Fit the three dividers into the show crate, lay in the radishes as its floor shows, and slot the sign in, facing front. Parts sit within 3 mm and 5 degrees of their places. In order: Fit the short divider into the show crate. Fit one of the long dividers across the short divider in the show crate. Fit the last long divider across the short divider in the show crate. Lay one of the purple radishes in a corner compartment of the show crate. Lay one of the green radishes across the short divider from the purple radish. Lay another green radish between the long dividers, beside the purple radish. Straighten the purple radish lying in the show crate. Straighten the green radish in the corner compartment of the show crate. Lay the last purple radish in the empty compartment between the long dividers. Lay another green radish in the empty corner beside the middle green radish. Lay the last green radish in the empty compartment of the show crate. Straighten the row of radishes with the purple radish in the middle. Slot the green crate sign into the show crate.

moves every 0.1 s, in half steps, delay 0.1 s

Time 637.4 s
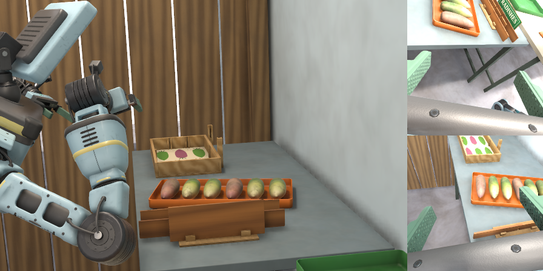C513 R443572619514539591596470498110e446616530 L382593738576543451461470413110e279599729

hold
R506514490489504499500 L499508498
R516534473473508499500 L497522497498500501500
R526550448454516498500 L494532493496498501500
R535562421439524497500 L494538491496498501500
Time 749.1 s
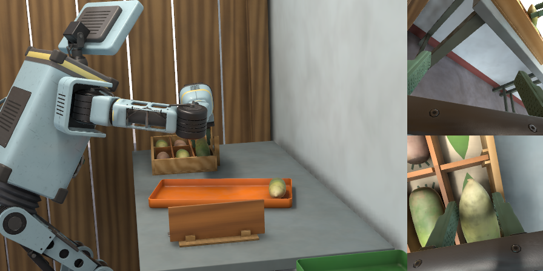C513 R492638810507595529599490509044e486596717 L370654861596526489506444417110e273617808

R501504496449504495500
R499504498462504496500
R499504498485502498500
R501506496
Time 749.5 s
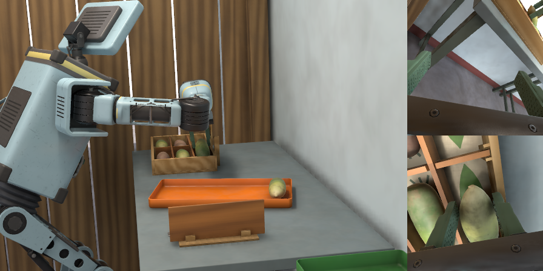C513 R492639810509600504599491509044e488593730 L370654861596526489506444418110e273617808

R499506498
R496506501
R492504500501500502500
R494504500500500506500
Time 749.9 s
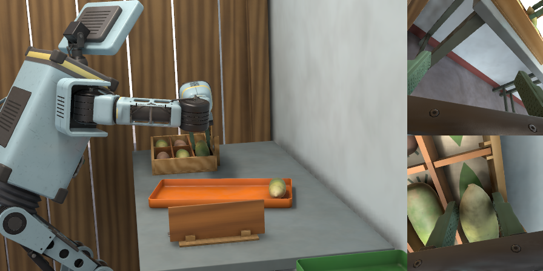C513 R492640810509600503599490510044e488593730 L370654861596526489506444417110e273617808

R498508501499500513500
R499518502500500515500
R499528502499500511500e499508502
R499528502
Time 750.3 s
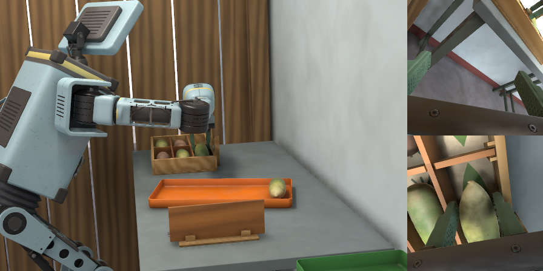C513 R491643810501600503600499509045e488594731 L370654861596526489506444417110e273617808

R499522504501500502500
R501512502
hold
R500502500
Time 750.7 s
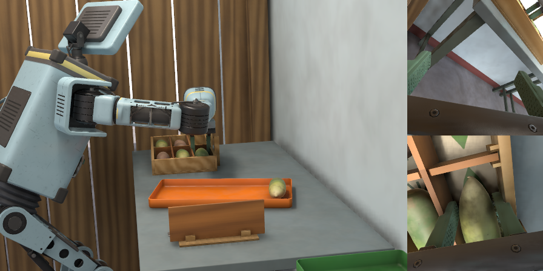C513 R491647810499600502600501510044e487596731 L370654861596526489506444417110e273617808

hold
R500500500500500500510
hold
hold
hold
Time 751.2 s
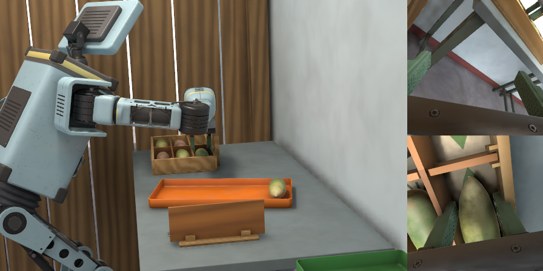C513 R491647811500600503600500510047e487596731 L370654861596526489506444417110e273617808

hold
hold
hold
R500502500500500500497
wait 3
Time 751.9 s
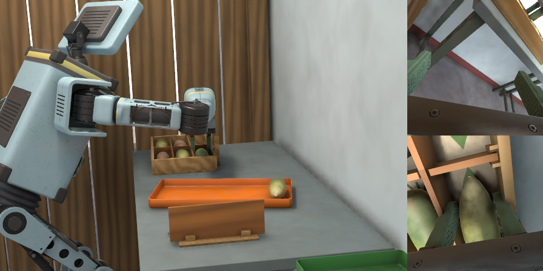C513 R491647810500600503600500510045e487596731 L370654861596526489506444417110e273617808

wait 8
R500500500
hold
R500498500
hold
hold
R500500500501500502505
hold
hold
hold
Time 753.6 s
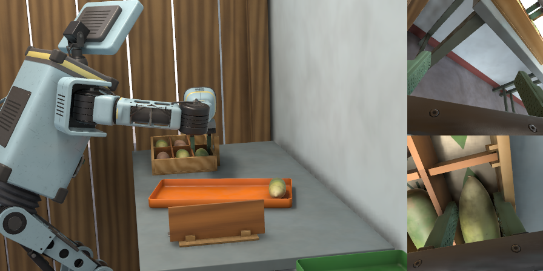C513 R491647810499600503600500510047e487596731 L370654861596526489506444417110e273617808

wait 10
R499500502
R500500506
R500500500
R500500500500500500500
hold
hold
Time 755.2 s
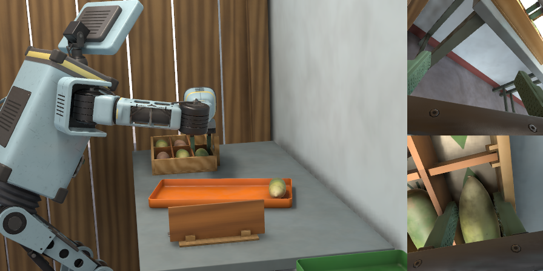C513 R491647810499600503600500510047e487596731 L370654861596526489506444417110e273617808

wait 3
R499500502
R500500506
R499500511
R500500500
hold
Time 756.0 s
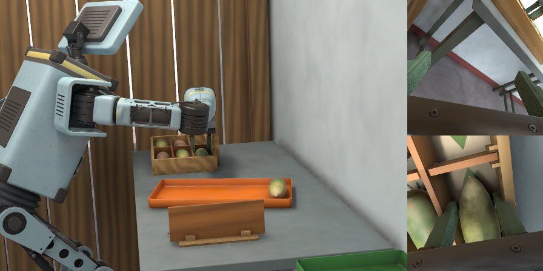C513 R491647811499600503600500509046e487596732 L370654861596526489506444417110e273617808

hold
hold
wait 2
R499500498500500500497
hold
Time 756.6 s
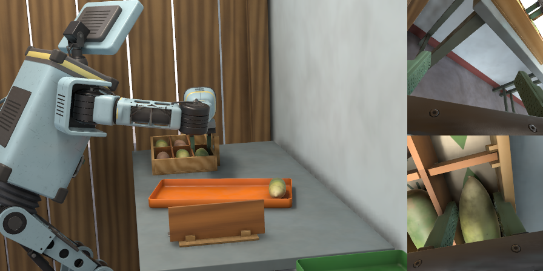C513 R491647811499600503600500510047e487596732 L370654861596526489506444417110e273617808

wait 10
R500500500500500500496
R500500500500500500509
hold
hold
hold
hold
hold
hold
R500500500500500500490
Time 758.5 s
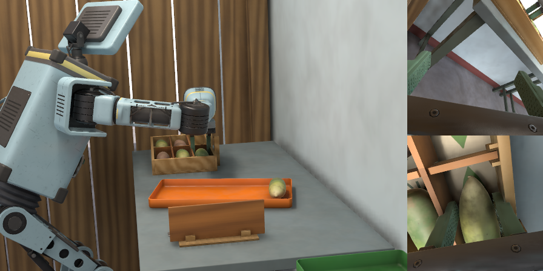C513 R491647811499600503600500510045e487596731 L370654861596526489506444417110e273617808

hold
hold
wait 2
R500500500500500500510
hold
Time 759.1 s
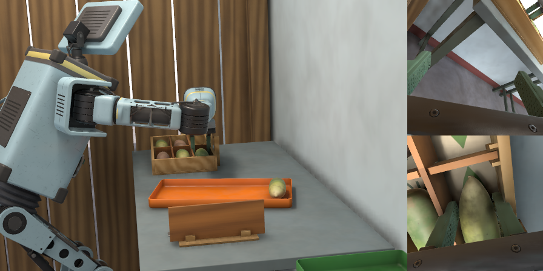C513 R491647811499600503600500510044e487596731 L370654861596526489506444417110e273617808

R500500500
hold
R501500502
R500500506
R499500513
R500500500
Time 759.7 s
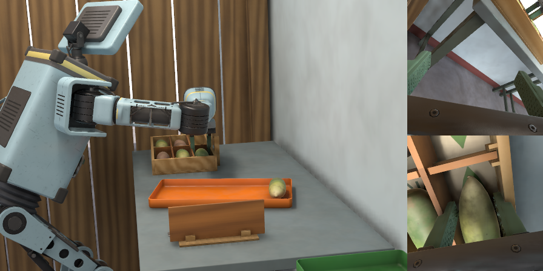C513 R491647811499600503600500510047e487596732 L370654861596526489506444417110e273617808

hold
hold
hold
hold
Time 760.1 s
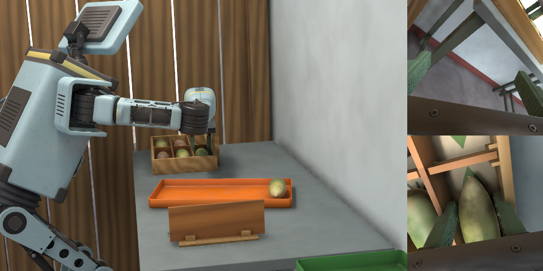C513 R491647811499600503600500510047e487596732 L370654861596526489506444417110e273617808

hold
R499500498
R499500498498500501497
hold
R500500500
